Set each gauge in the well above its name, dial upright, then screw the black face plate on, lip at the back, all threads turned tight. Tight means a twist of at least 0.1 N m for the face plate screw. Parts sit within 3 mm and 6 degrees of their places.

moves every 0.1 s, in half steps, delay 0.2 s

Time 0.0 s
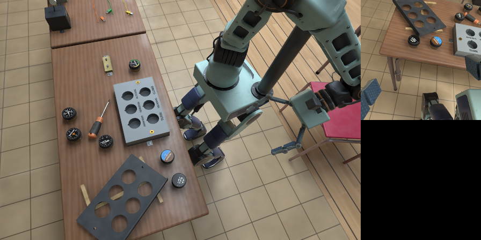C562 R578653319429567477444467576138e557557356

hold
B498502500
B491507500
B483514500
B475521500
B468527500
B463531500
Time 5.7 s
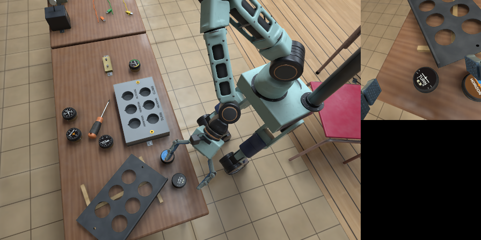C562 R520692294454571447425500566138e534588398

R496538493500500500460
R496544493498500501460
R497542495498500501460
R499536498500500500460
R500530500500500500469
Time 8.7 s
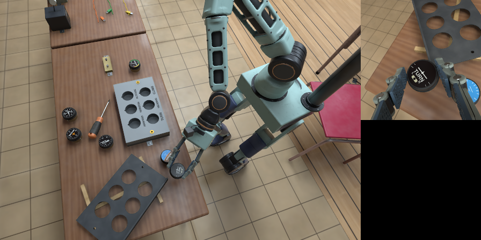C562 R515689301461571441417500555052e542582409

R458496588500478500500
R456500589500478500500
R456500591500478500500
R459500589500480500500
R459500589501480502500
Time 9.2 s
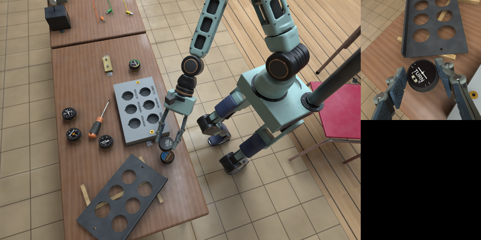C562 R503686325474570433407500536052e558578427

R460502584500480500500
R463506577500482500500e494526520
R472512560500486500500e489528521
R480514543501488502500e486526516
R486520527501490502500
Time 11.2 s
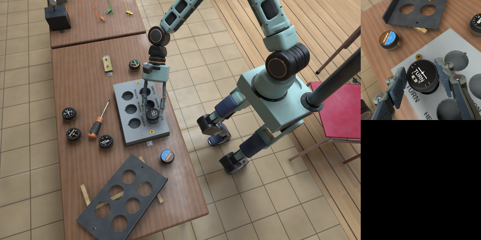C562 R489692357493570429400499509052e556588437

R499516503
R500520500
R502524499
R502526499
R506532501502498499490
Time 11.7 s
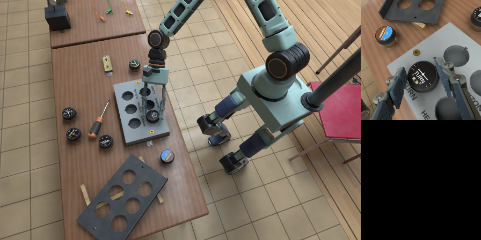C562 R488697357493571430400500510048e554590437

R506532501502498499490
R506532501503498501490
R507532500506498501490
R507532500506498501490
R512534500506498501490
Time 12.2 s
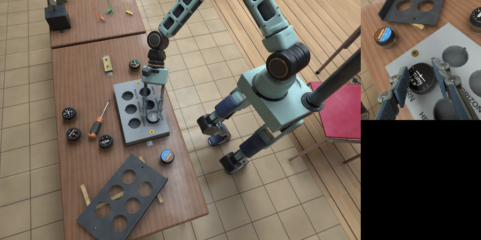C562 R487697357493569428400500510041e553593438

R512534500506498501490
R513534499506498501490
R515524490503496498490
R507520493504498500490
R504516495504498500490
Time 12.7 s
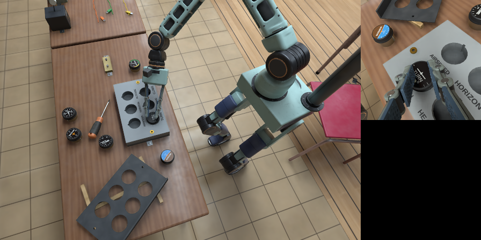C562 R488698358492569428401499510026e553593439

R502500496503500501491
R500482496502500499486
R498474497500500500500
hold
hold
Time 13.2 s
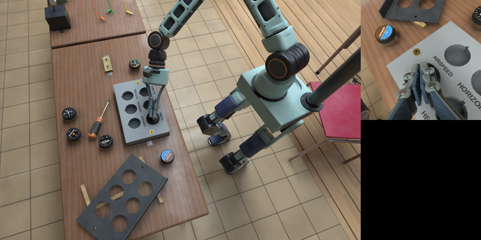C562 R488696357494570429400500509000e554591437

hold
R498480501500502500540
R493462500500504500540
R474462500500506500540
R452474502497510499540
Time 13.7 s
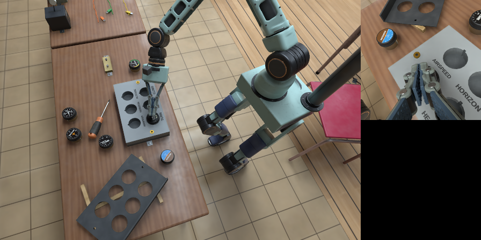C562 R488692357492570429401499510004e555589436

R425484505496516500540
R411492504497520502533
R400498502498520501500
R398500503498522501500e460532485
R397500505497522502500
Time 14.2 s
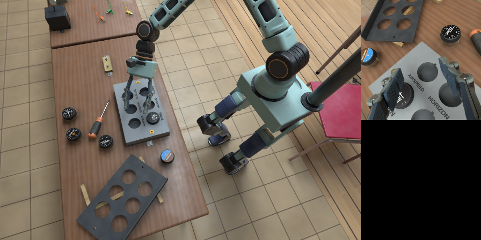C562 R470687358483569429403500523070e552588433

R398500507497522502500
R396500504497522502500
R398500503498522504500
R395500506498522504500
R397502505498522504500
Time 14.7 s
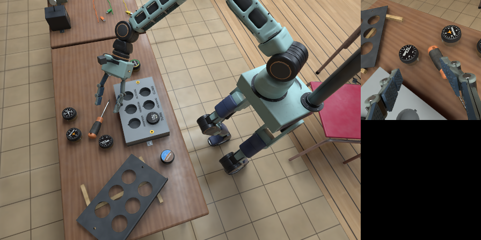C562 R442687359469567432409500541070e540597426

R399506504498522504500
R399508504498522504500
R402516505497522502500
R411522504497522502500
R432528505499518503500
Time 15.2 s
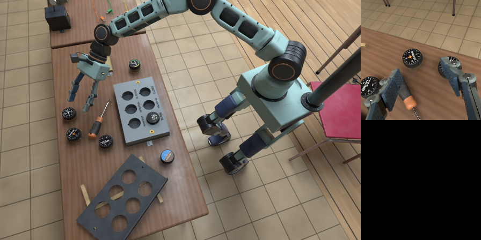C562 R414688360456565438419500558070e528610415

R454528503500514504500
R473528503499510503500
R485528502499508503500
R494518501
R498506501
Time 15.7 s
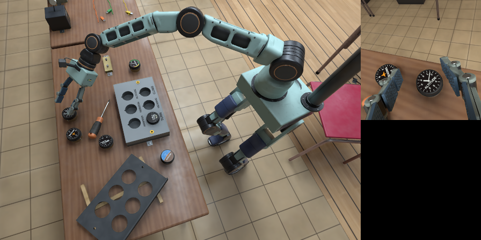C562 R400695361448563443427500568070e521624405

hold
hold
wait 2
R500514500
R498528501
R498532501
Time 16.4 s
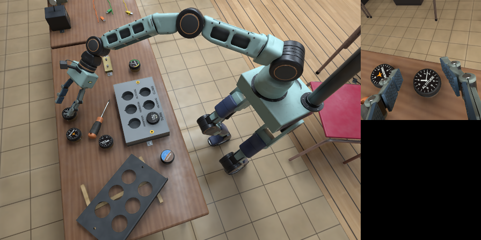C562 R400697361446563444427500569070e521625406

R498528501
R500524500
R500522500
R498512501
R500504500
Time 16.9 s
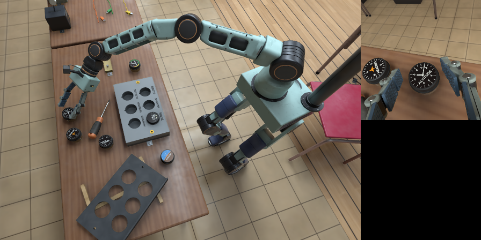C562 R399704361446563444427500569070e520630405

hold
hold
R500500500499500498460
R500500500499500498460
R500500500500500500460
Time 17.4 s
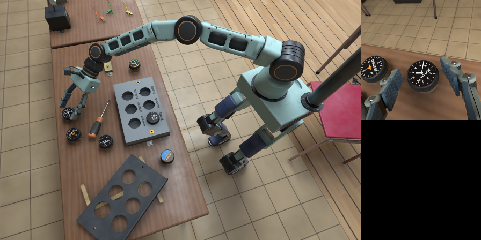C562 R399706361446563444427500569070e520631405

R500500500500500500460
R500500500500500500490
R500500500500500500490
R500500500500500500490
hold
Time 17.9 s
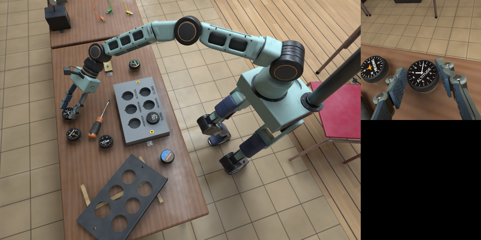C562 R399706361447563443427500569052e520632405

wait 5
R498500501
hold
hold
hold
R500482500500504500500
R500462500500510500500e507454512
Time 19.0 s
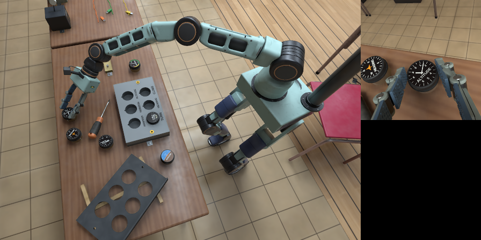C562 R399706361447563443427500569052e519632405

R504444502500516500500e516432518
R512442504500522500500
R534442512500530500500
R558448521502534499500
R576462528501536497500
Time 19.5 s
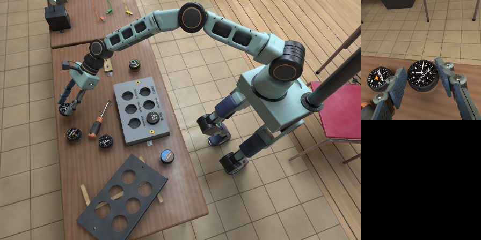C562 R400696362440563450436500577052e523618408

R581480527498536497500
R585490530499536498500
R587496530501536497500
R586500529501536497500
R586502529499538498500e536450482
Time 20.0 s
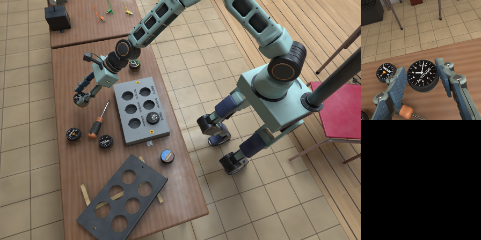C562 R419686369426562473466500594052e538590413

R586502529499538498500e532454475
R585504527499538498500e525460472
R582508526500536500500
R577510525502534499500
R562514520501528497500
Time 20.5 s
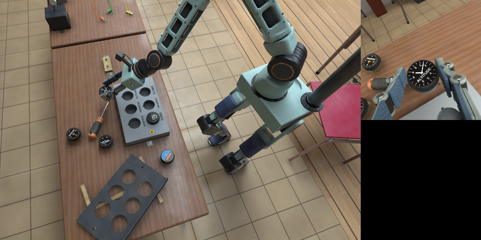C562 R443686377422562500501501600052e548577409

R543518513499522498500
R527522509499516498500
R517524504499512498500
R507516500500508500500
hold
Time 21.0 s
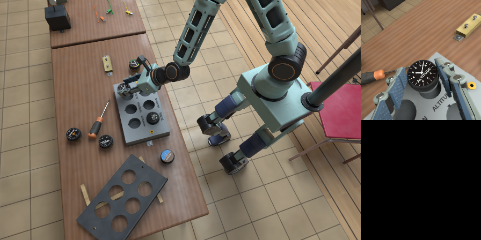C562 R459690382425563519525501597052e549574405

hold
hold
R500506500
R502512499
R501514497
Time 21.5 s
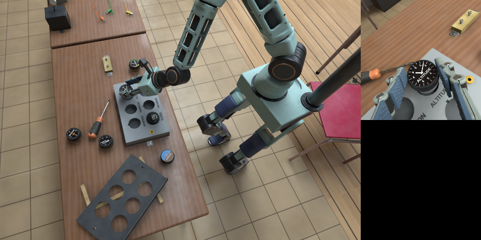C562 R459692383425563522529501596052e547576404

R499516498
R500520500
R500524500
R498528501
R500526500
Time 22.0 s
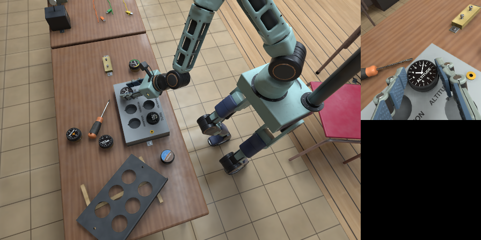C562 R460697382425563522529501596052e544579405

R500514500
R500504500
hold
hold
R500502500500500500510
hold
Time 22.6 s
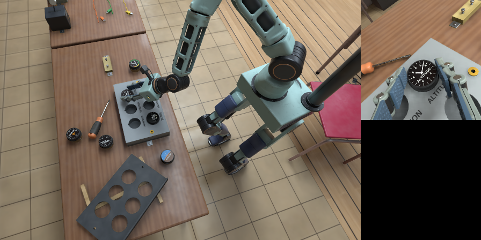C562 R460701382425563522529501596052e540583406

hold
hold
hold
hold
R501480497
R503462493500498500500
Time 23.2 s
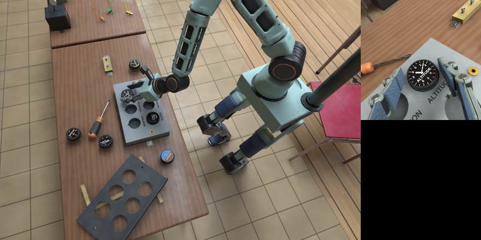C562 R460701382425563522529501596062e540583406

R517460478499494498500
R528472459499492498500
R543484437499490498500
R553494422501488497500
R557498417501486497500
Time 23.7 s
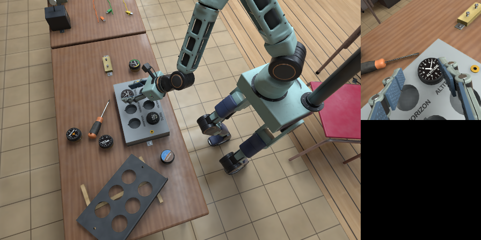C562 R464693376425563518524501597062e546576403

R557500415500486496500
R558500416500486496500e499496468
R559502413501486497500e496500467
R558502416501486497500e496500463
R561500412500486496500
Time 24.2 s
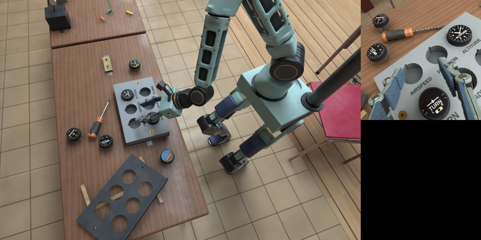C562 R480693353425566508511500599062e547573394

R559500413498486497500
R557502415498486497500
R557502417501486497500
R552502425501488497500
R542506438501490497500e489512467
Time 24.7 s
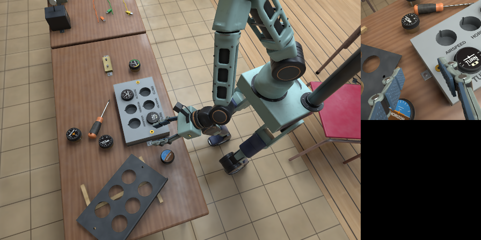C562 R497693329426568498498501600062e546573382

R529510456501492497500
R520516468499494498500
R515518479499494498500
R506512491
hold
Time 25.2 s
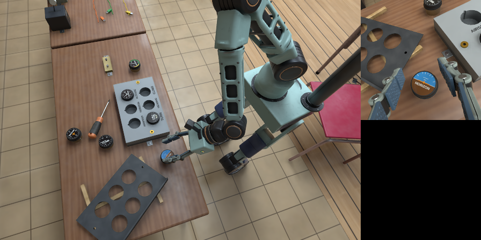C562 R506696315428569493490500600062e543577372

hold
R500514500500500500507
R500526500
R500530500
R502526499
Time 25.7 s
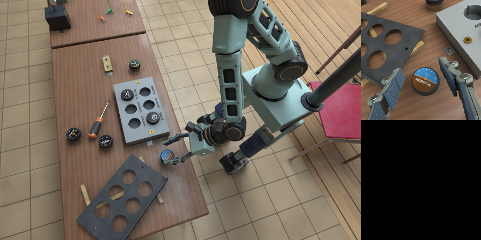C562 R507699315428569492489501599069e541579371

R502524499
R500522500
R500512500
hold
hold
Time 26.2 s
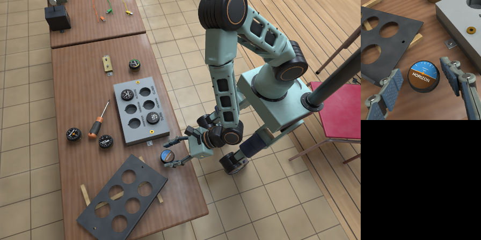C562 R507705315428569492489500599069e536585368

R501500502500500500460
R500500500500500500460
R500500500500500500460
R500500500500500500460
R500500500500500500490
R500500500500500500490
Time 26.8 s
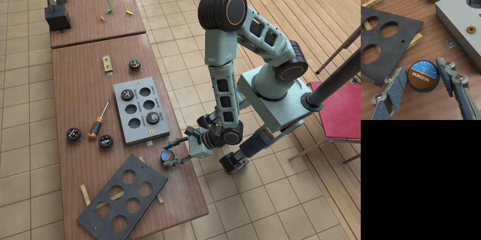C562 R507705315428569492489500599053e536586368

R500500500500500500490
hold
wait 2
R500480500500496500500
R498456501500492500500
R494440506500486500500
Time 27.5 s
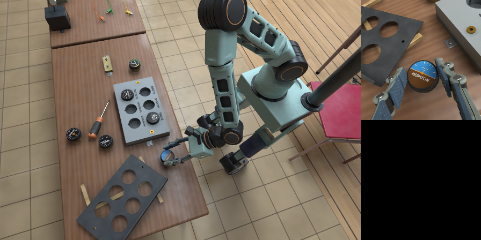C562 R507705315428569492489501599052e536586368

R485434517500480500500
R466438540498472501500e568434594
R448452563498468501500
R436470578500466500500
R433482582500464500500
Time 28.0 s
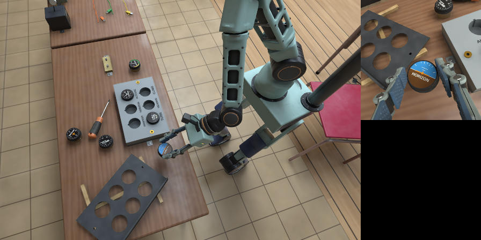C562 R503690319430569480473501596052e550569383

R434492584500466500500
R434498586501466502500
R431500586499466503500
R431500586498468501500
R434502584500468500500
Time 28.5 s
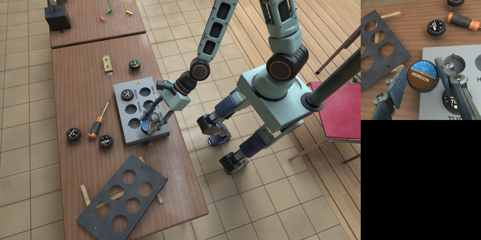C562 R485686341441569459443500582052e561569415

R439506576501470502500
R451510561499476503500
R465516546499482503500
R477522531501486502500
R486524518500490500500
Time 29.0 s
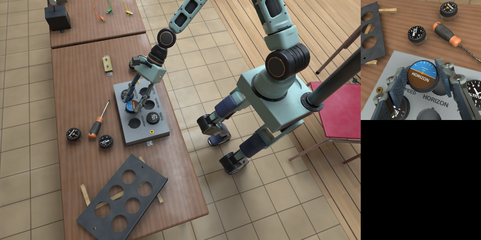C562 R468687363455569443422500562052e561588441

R494514506500494500500
R498504501
hold
hold
R502506499
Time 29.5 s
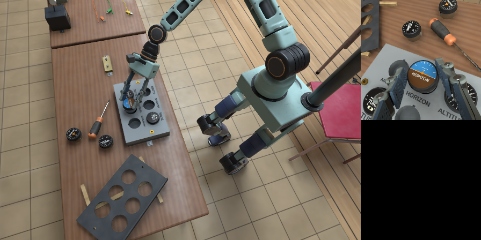C562 R464691368460569440417500555052e558597445

R502512499
R499514498
R498514501
R500518500
R500524500
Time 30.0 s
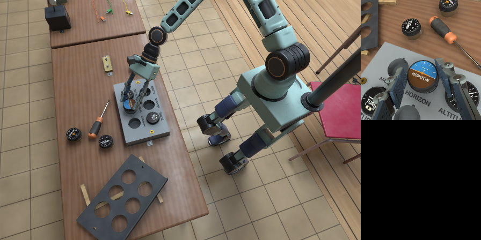C562 R464694368460569440417500555052e558598446

R500528500
R500526500
R502514499
hold
hold
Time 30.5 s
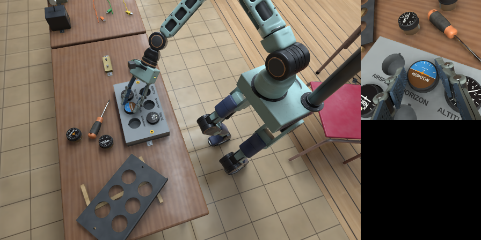C562 R464700368460569440417500555052e555602446

R500502500502500499510
R500502500502500499509
hold
hold
hold
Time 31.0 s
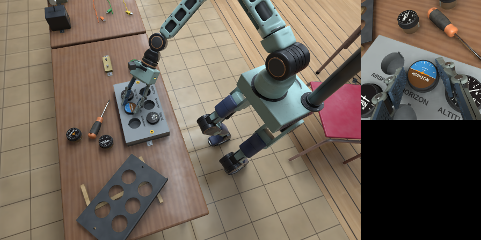C562 R464701368460569440417500555059e555602446

hold
R497480499498500501500
R492460495
R474460485497500502500e495494492
R450472472495502503500e474510485
R427486463495504503500e454526475
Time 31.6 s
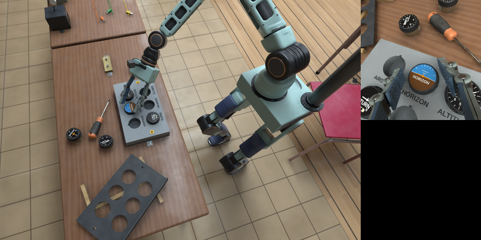C562 R463697367460569440417500555061e556600445

R414492453493502504500e440536464
R409498449493502504500e436542458
R406500448493504504500
R403500447493506507500
R404500449493506507500
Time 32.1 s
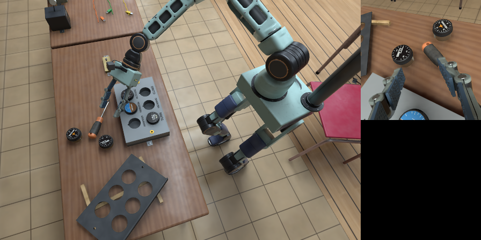C562 R444692357457564437417500556061e543607438

R411500452494504506500
R415502454494504506500
R429508462494504506500
R447514472496504505500
R466520483498504504500
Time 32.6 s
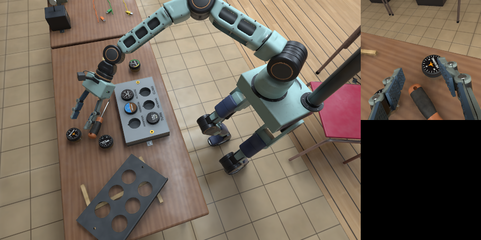C562 R419693343453558434419501559061e528620422

R479522489
R490514495499502503500
hold
R501500502
hold
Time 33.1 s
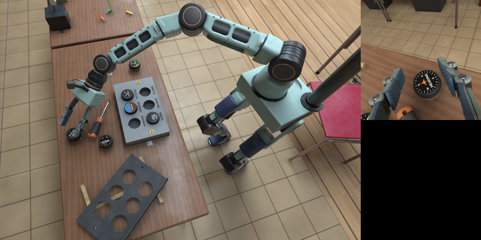C562 R410697338450556434420500561061e523629414

R498504501500500500508
R498514501e499518503
R500526500
R500530500
R500528500
